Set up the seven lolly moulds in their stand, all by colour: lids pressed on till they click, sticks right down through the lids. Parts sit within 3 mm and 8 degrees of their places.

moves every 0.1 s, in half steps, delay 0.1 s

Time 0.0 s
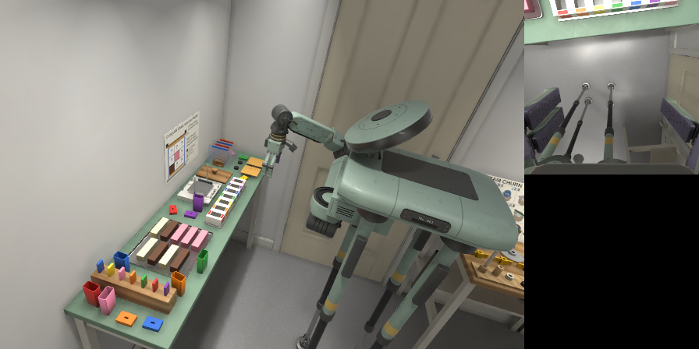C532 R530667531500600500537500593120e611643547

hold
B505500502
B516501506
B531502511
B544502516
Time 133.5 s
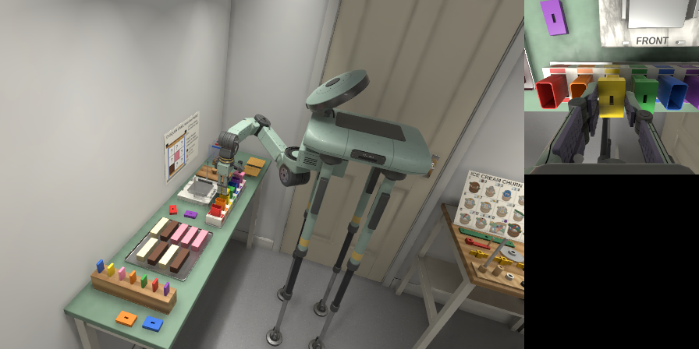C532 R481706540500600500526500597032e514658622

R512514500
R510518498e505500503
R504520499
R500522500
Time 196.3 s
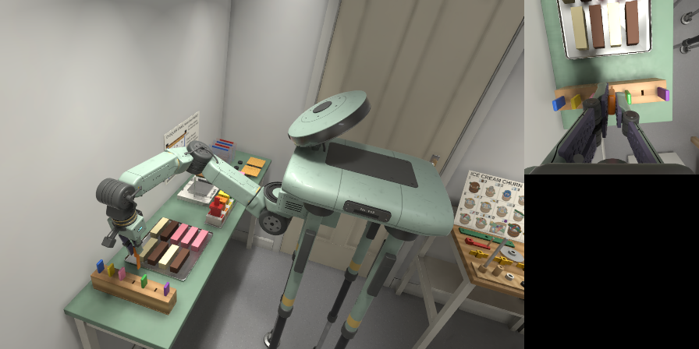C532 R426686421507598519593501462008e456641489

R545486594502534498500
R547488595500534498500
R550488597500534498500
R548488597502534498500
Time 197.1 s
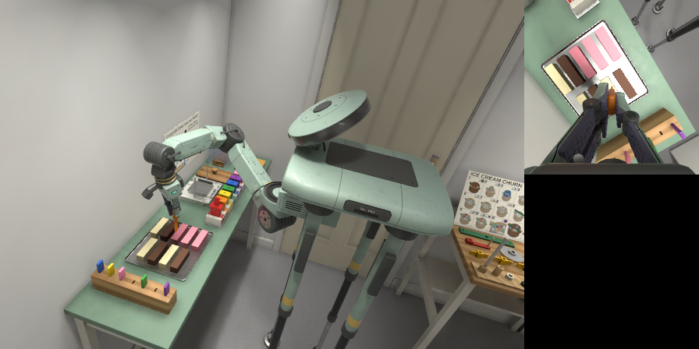C532 R446680462516598513563500422008e482636527

R547490595500532498500
R547488595502532498500
R547488595502532500500
R547488595500532500500
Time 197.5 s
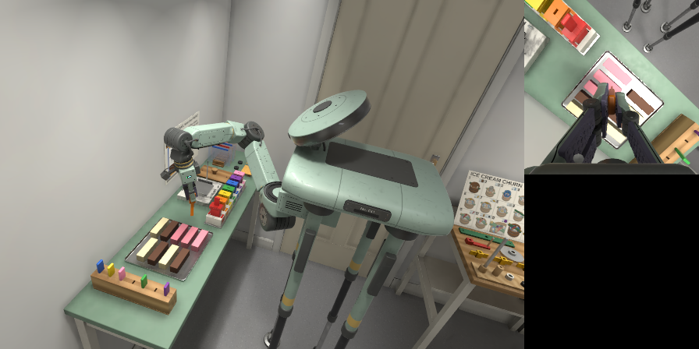C532 R457677483519598509542500409008e502637541

R546488598500534498500
R545490596502534498500
R547492595502534498500
R548494597502534500500e597510511
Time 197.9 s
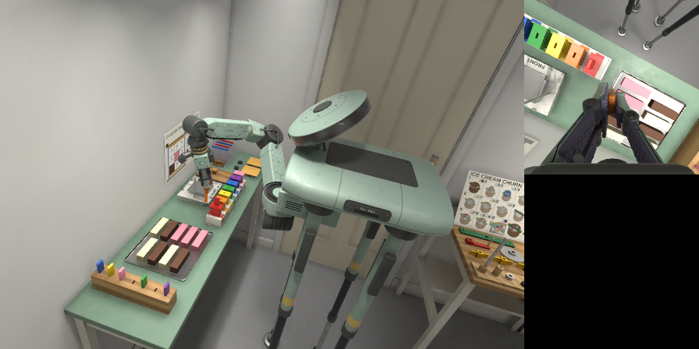C532 R467675503520598503517500402008e523640549

R542504588500534500500e592504502
R539518582500536500500e587502497
R532536567502536500500e576500493
R525550548502534500500e557502492
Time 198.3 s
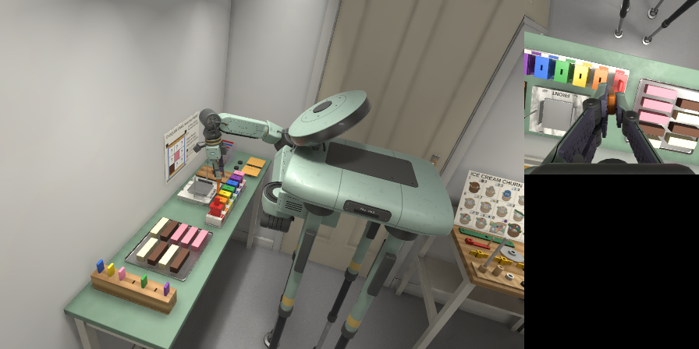C532 R476677522521598497491499400008e544642550

R515548528502526500500e536508496
R506538511500516500500e516510501
R500522502
R498506500500502500500
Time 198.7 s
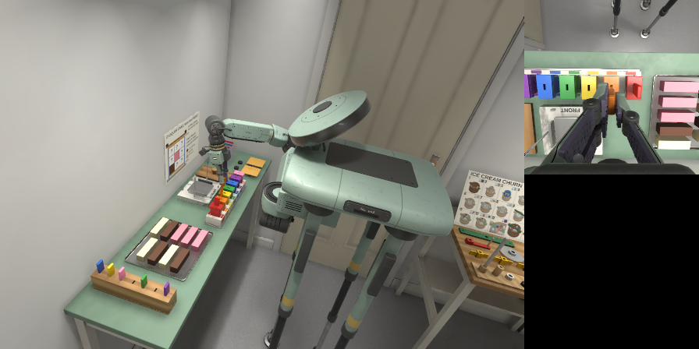C532 R479686527521598495474500403008e553643550

hold
hold
R502500500
R504504499500498500500
R504512499
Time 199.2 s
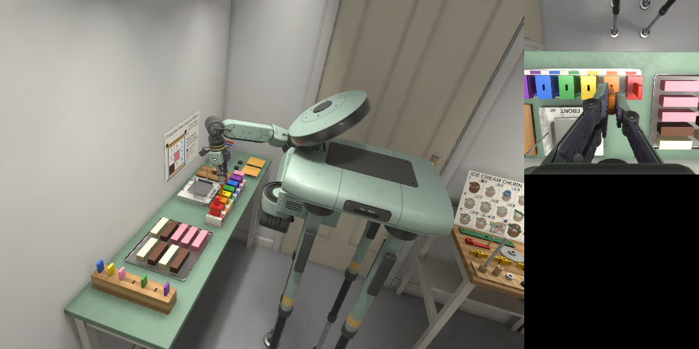C532 R479687527520598495474500403008e553644550

R502522500
R500536500
R498546500
R498558500
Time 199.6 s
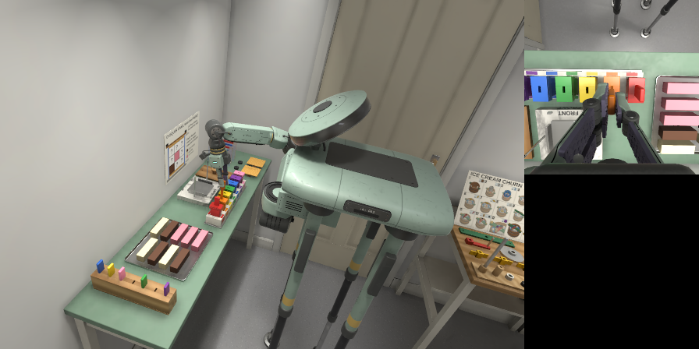C532 R479691527521598495475500403008e553646551

R498562500
R500550500
R500532500
R500514500
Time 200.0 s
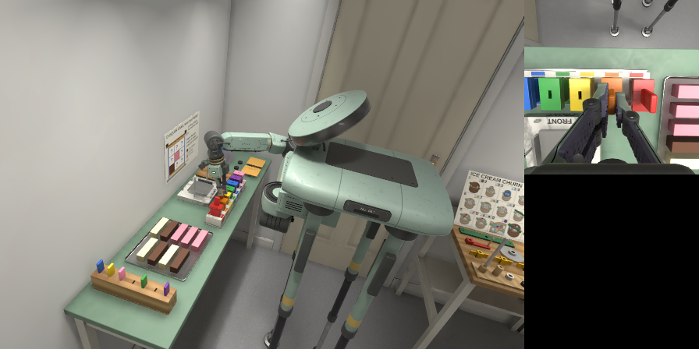C532 R479703527521598495475500403008e553651553

hold
hold
R500506500500500500514
hold
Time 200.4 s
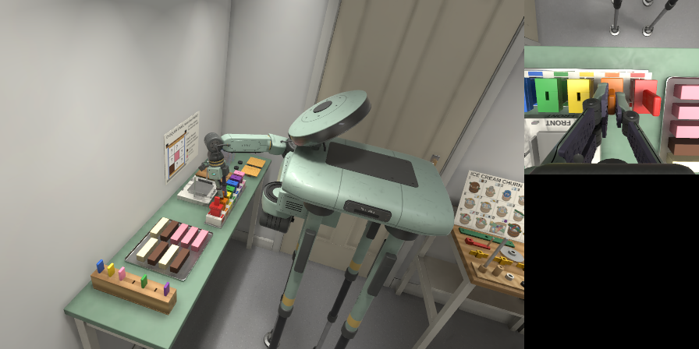C532 R479705527521598495475500403008e553652553

hold
hold
hold
hold
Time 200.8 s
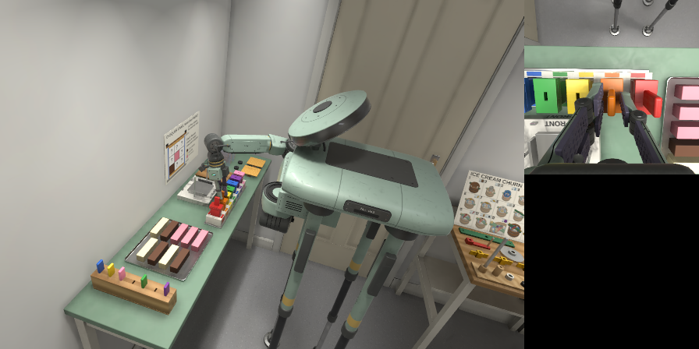C532 R479705527521598495475500403022e554652553

R500492500
R500476500
R500454500
R500432498
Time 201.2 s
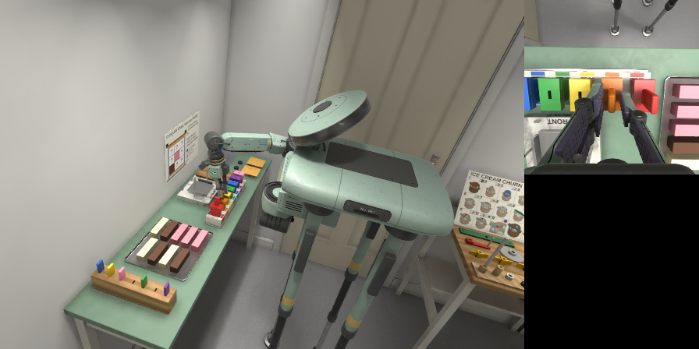C532 R479702527521598495475500403022e554651552

R495430495500496500500
R489450484500488500500
R475474464500480500500
R457490441500470500500
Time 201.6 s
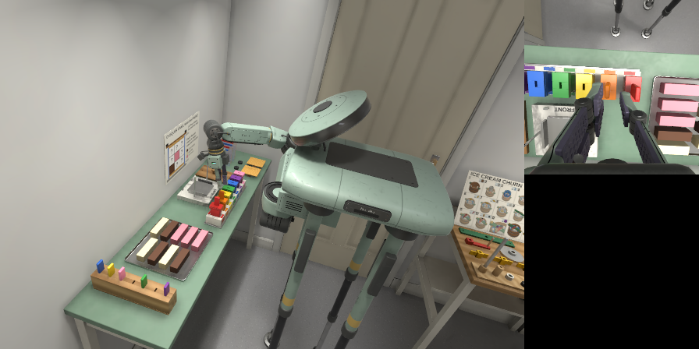C532 R477689525520598496480500402022e552645551

R444498423500464500500
R440504415500464500500
R440508411498466500500
R440510413498466500500
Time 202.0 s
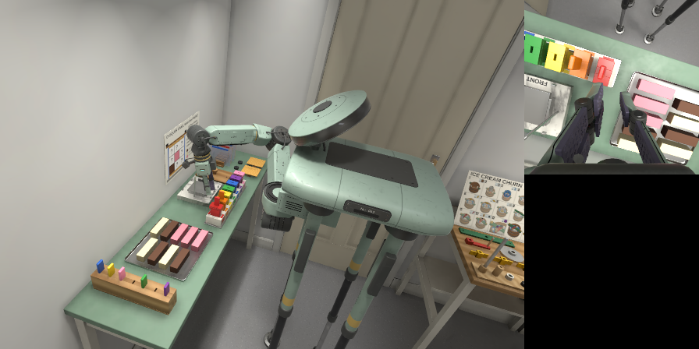C532 R465689508521598502507501400022e534642551

R440510415500466500500
R440512413500466500500
R440512413498466500500
R438510414498466502500
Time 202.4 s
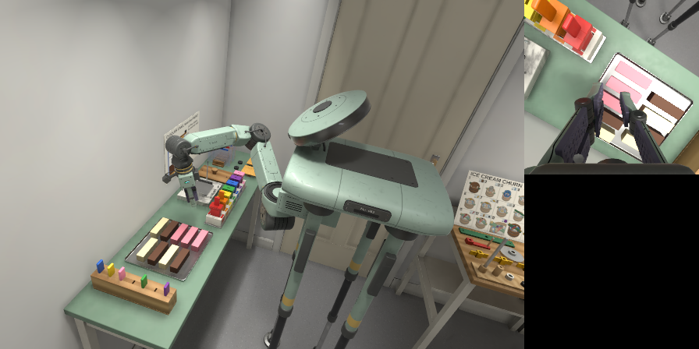C532 R452691489521598507532500405022e510639545

R440510415498466502500
R440510413498466502500
R438512414500466502500
R440512415500466500500
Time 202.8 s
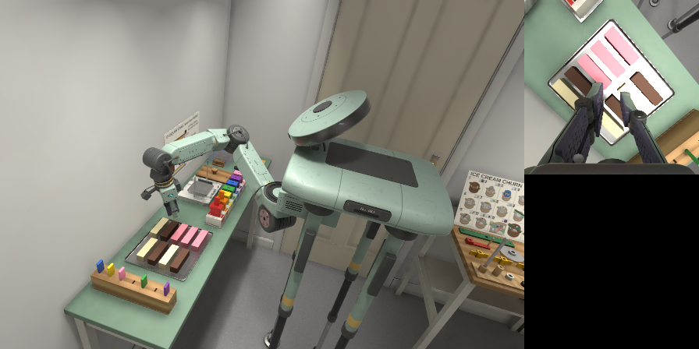C532 R439693470518598512555500417022e487640534

R438510414498466500500
R438510415498466502500
R438512414498464502500
R438512412498464502500
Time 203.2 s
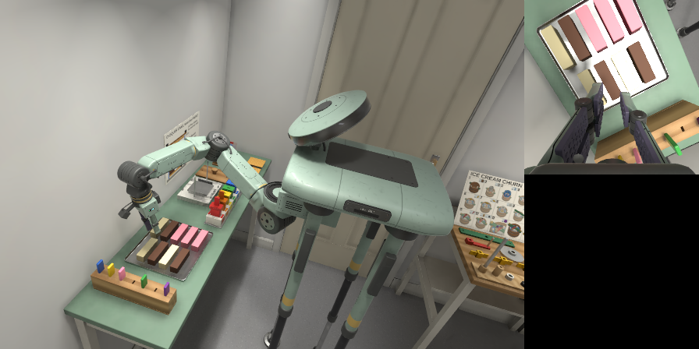C532 R426696451515598516575499434022e470642518

R438512415500466502500
R438510415500466502500
R438512415498466502500
R439514417498466502500
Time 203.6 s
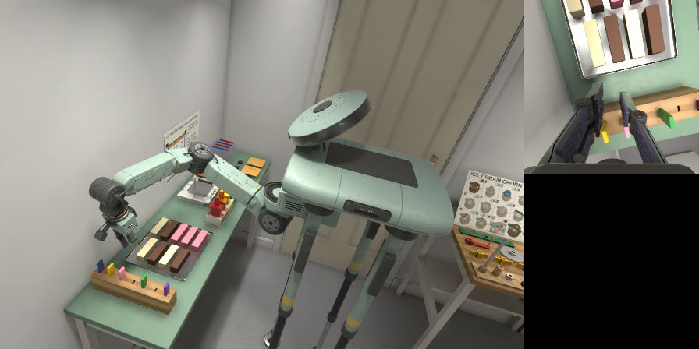C532 R413698432510598519590499456022e457646498

R447512432500470502500
R463510454500480502500
R480508477498488502500
hold
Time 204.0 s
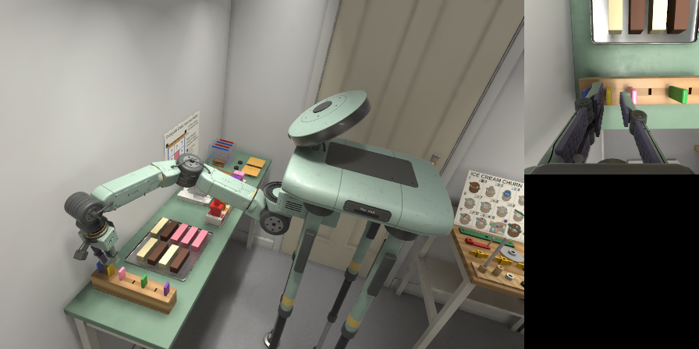C532 R403701418506598521596499473022e451649480

R496500501
R498500502
hold
R500506500
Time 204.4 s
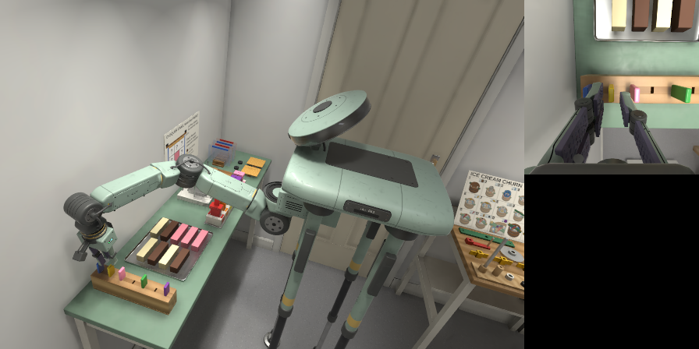C532 R403701418505598520597500475022e451650480

R498516498
R498530498
R498546500
R500548502
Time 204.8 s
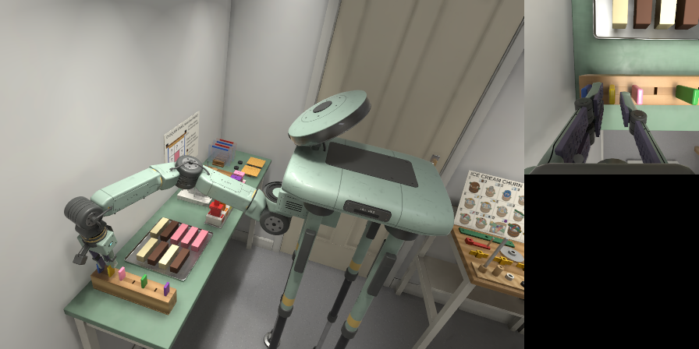C532 R402707418505598520597500475022e450653480

R500536500
R500522500
hold
hold
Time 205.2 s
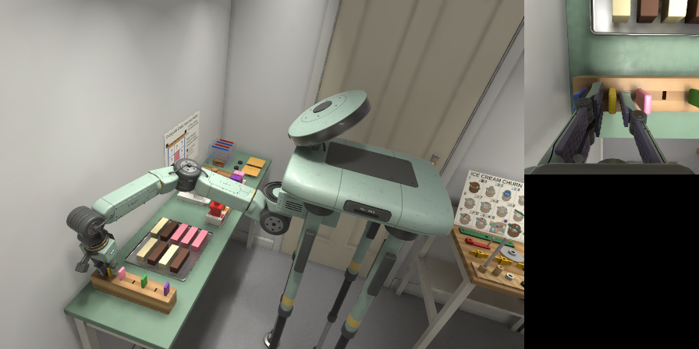C532 R402713418505598520597500474022e449655481

R500498500500500500478
hold
hold
hold
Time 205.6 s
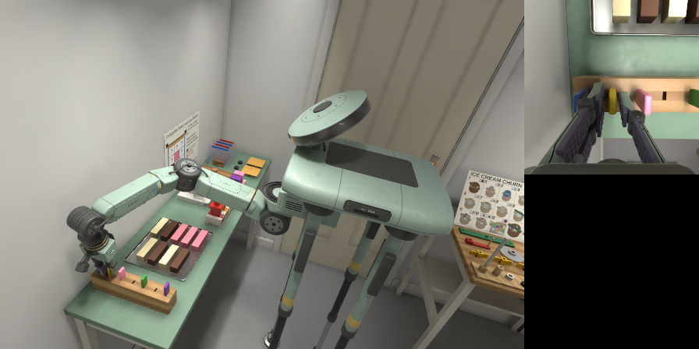C532 R402712418505598520597500474015e449655481

hold
hold
hold
hold
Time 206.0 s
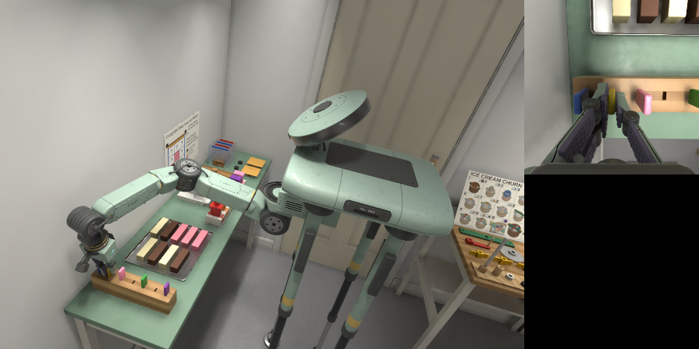C532 R402712418505598520597500474008e449655481

R500498500
R500484500
R500464498
R502434498
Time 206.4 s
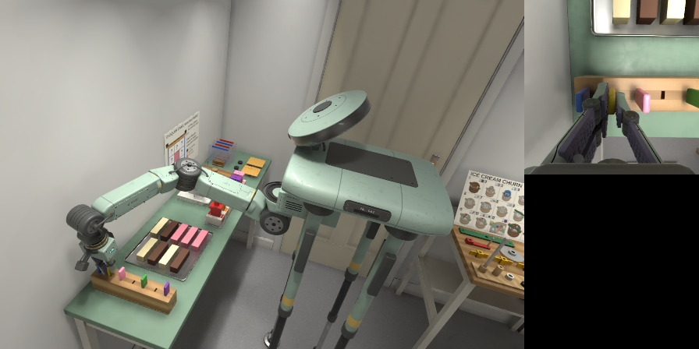C532 R402710418505598520597500474008e449655481

R500412500
R500410502500502500500
R505426507500506500500
R519448529500514500500
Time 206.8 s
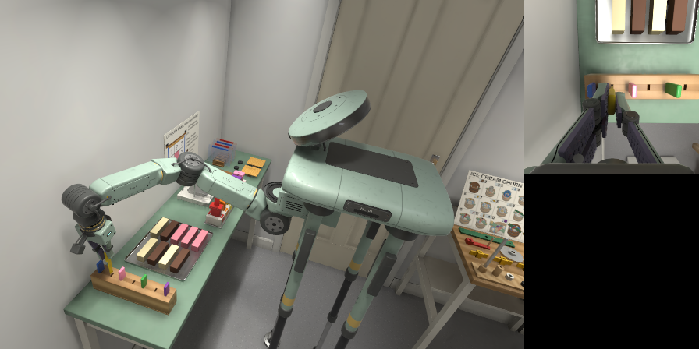C532 R403692418505598520596500473008e452647478

R534464555500522500500
R548474577500530498500
R556482586502532498500
R559486591502530498500
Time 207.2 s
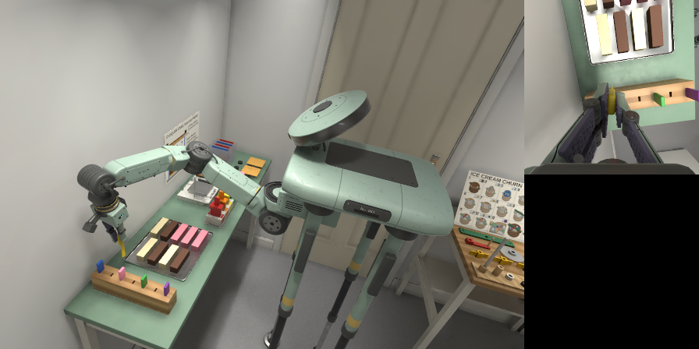C532 R411685431508598518590500457008e456641490

R561488593500530498500
R561490593500532498500
R561490593502532498500
R561490593502530498500
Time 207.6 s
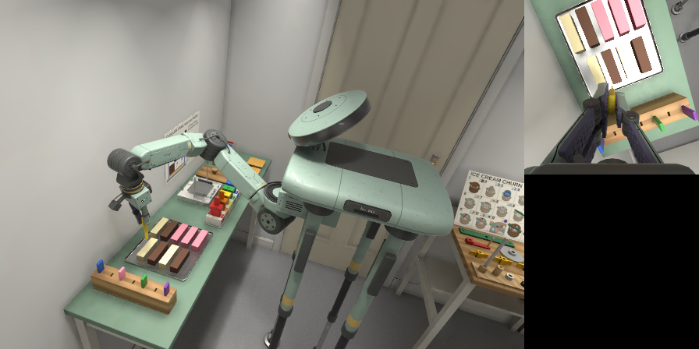C532 R424682451512598516578501438008e467637510

R558490589500530498500
R559490591500530498500
R559490591500530498500
R561490591500530498500
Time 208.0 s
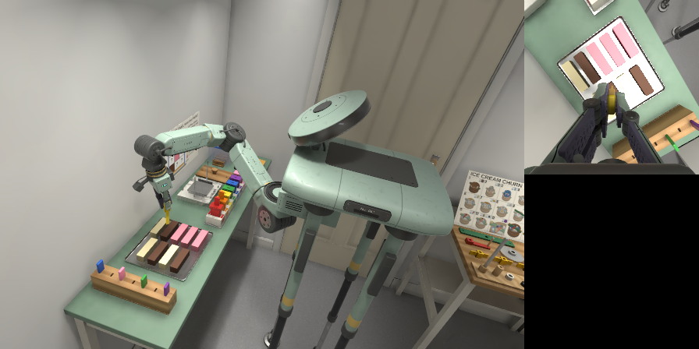C532 R437680470515598513562500422008e483635528

R560490589500530498500
R559490591502530498500
R559488593502530498500
R559488591500530498500
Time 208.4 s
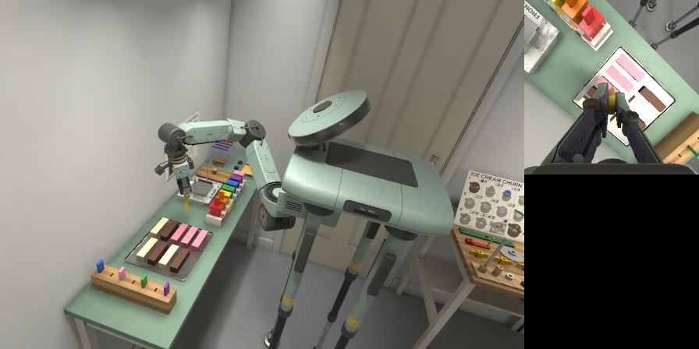C532 R450677490518598509543500410008e504635541

R559490591500530498500
R559490593500530500500
R558490589502530500500
R558490589502530498500
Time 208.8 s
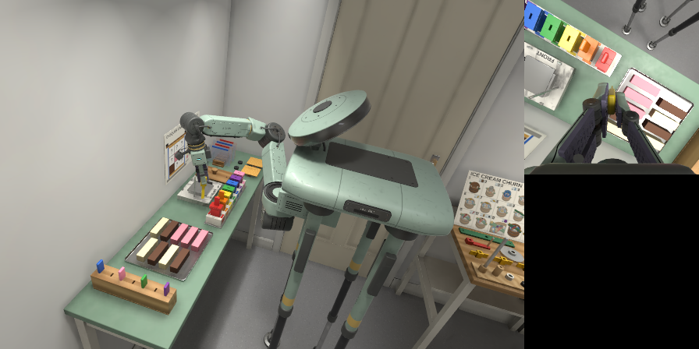C532 R463675510519598504522500402008e525637548

R559494591500530498500
R559502591500534500500e587514501
R556514588502536500500e584510495
R547534573502536498500e572512493
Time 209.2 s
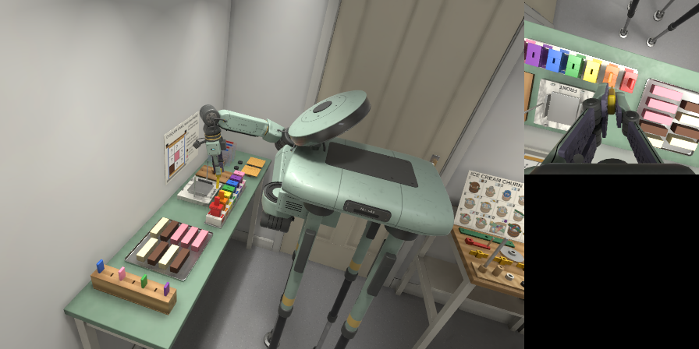C532 R475675529520598499497500400008e545641550

R536552553502532498500e557508492
R520554531502526500500e539506493
R506540511500516500500e521494492
R501522504e511492494
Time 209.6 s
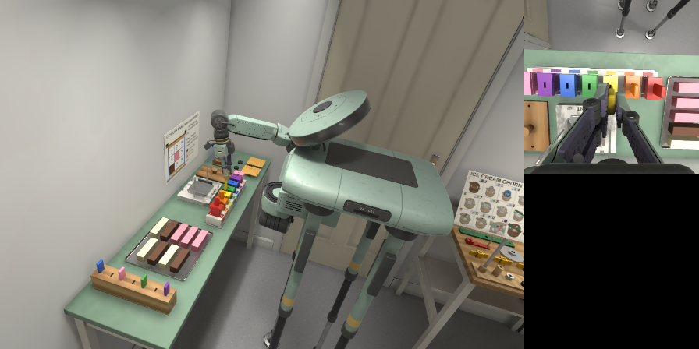C532 R482686539521598494475500403008e558642548

R500508500
hold
hold
R498500502500502502500
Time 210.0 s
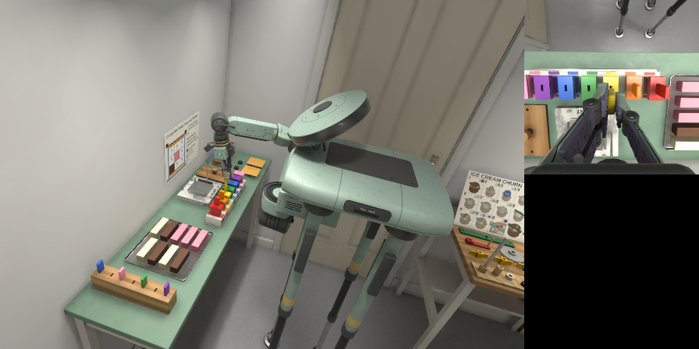C532 R482687539521598494474500403008e558642548

R497502505
R499512504
R500522502
R500534500
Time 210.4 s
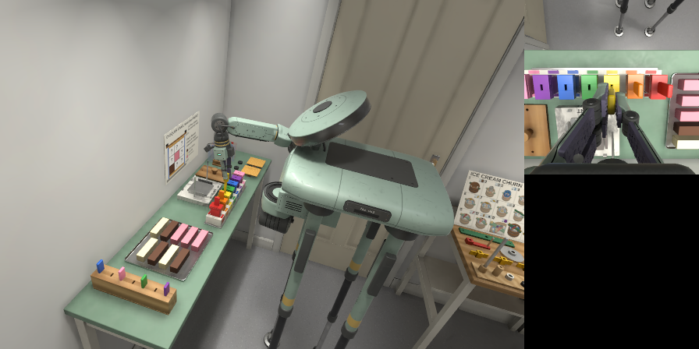C532 R482688540520598494473500404008e559643548

R500546498
R502558498
R502562498
R502548500500500500500
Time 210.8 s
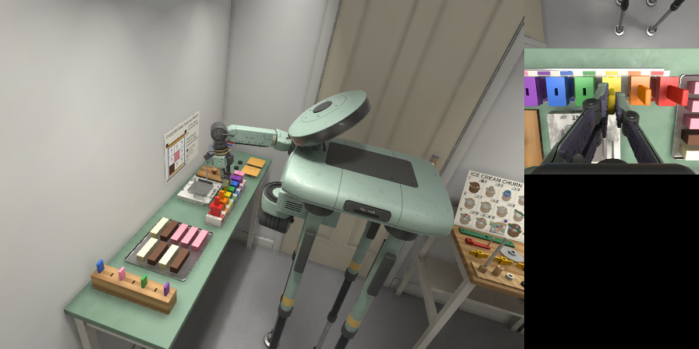C532 R482699540520598494473500404008e559647549

R500530500
R500514500
hold
R500506500
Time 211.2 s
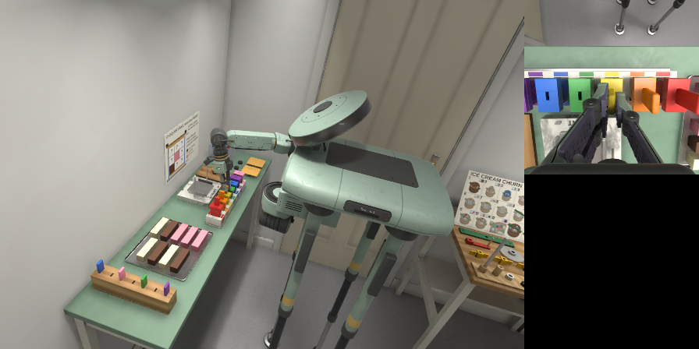C532 R482704539520598495473500404008e559650551

hold
R500506500500500500514
hold
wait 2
R500496500
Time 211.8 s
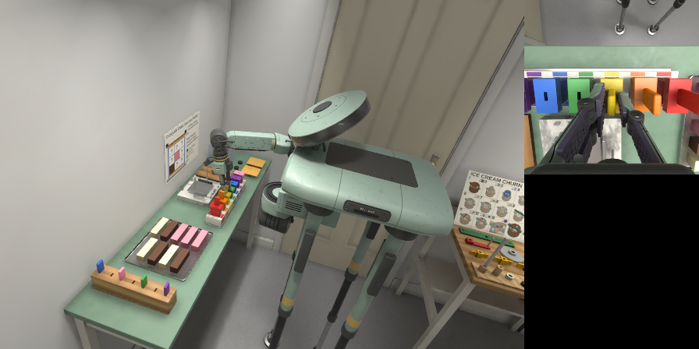C532 R482705539520598495473500404021e559650551

R500482500
R500464500
R500440500
R500428498
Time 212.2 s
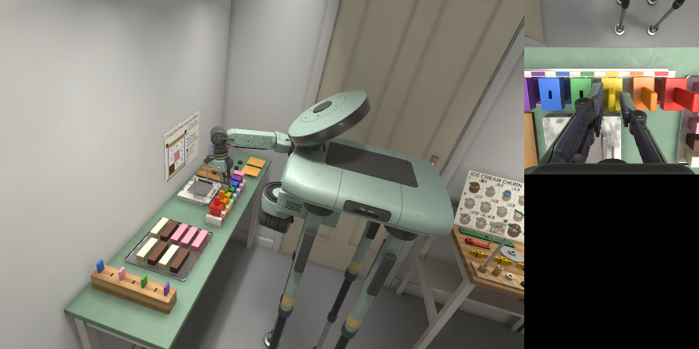C532 R482701539520598495473500404022e559648550

R495438485500492500500
R486462466500482500500
R475482437500472498500
R464494413500466498500e438502515
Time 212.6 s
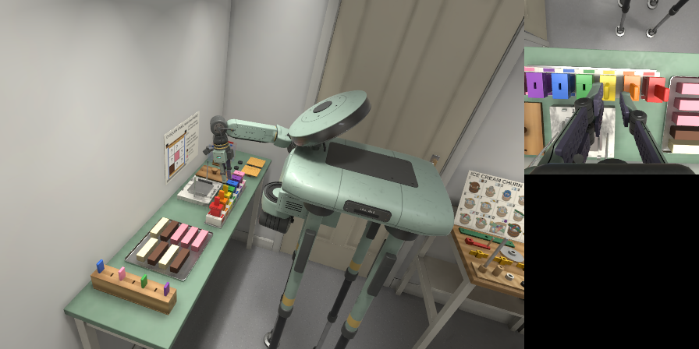C532 R481689536520598496479500402022e557643548

R460504399500462500500
R461508397498464500500
R462510399498466500500
R459510398498466500500e401502501
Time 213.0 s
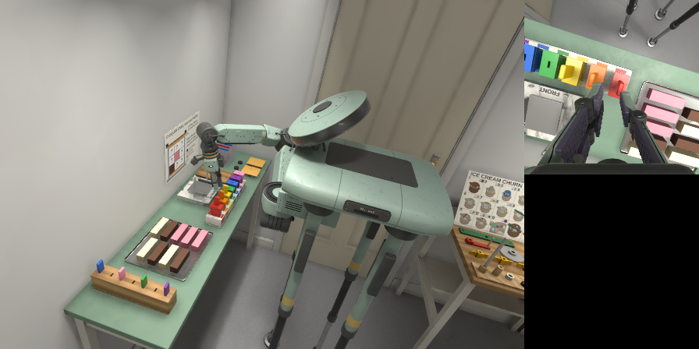C532 R473689516521598502506501400022e542642550

R459512398500466500500e393502495
R460512401498466500500
R460510399498466500500
R460510399498466500500
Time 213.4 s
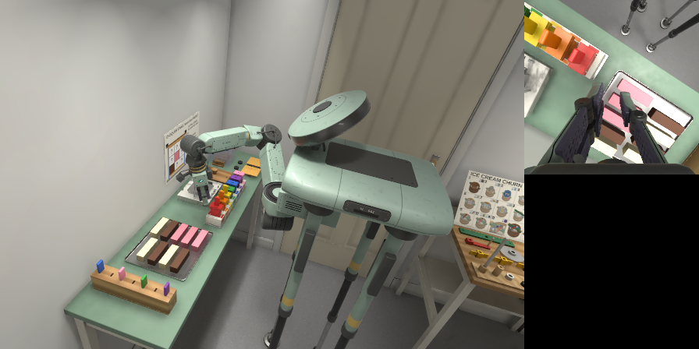C532 R464691493520598507532500405022e519640548

R459512398498466500500
R459512398498466500500
R459510398498466502500e393502438
R460510399498466502500e390528438
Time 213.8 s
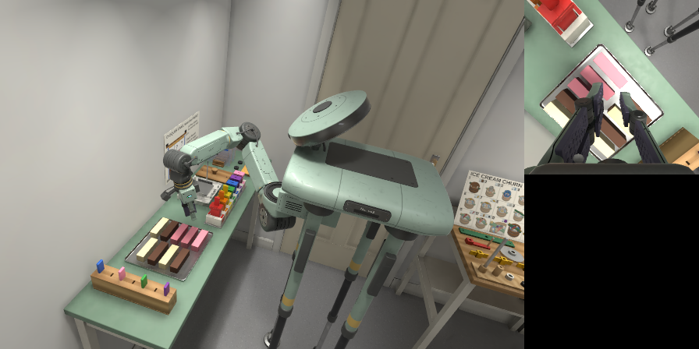C532 R455694471518598512555500417022e496637538

R460510399498466500500e394532431
R460512399498466500500e409518421
R459512398500464502500
R460512399500466502500
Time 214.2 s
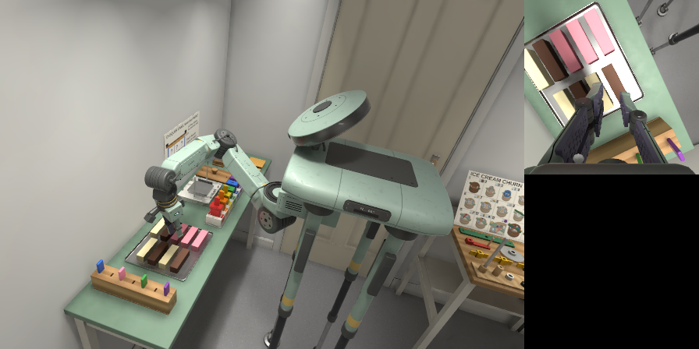C532 R447696449515598516575499434022e473642522

R460510401498466500500
R458510400498466500500
R458512400498466502500
R461514407498468502500
